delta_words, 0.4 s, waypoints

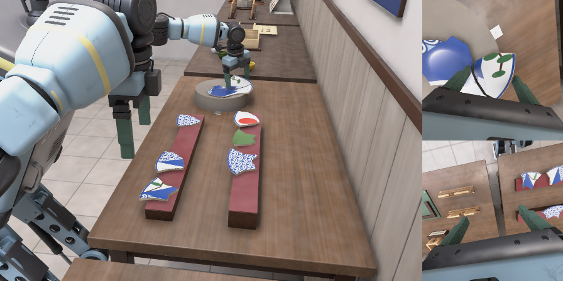R -124 316 588, 0 100 0, 7 0 100, 110. L 119 561 1510, 12 99 12, 76 -17 62, 92. Base. Camera 625, 1 49 87, 100 -2 0

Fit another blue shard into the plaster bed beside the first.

R left 1 L left 12 up 4 near 8 B500500500
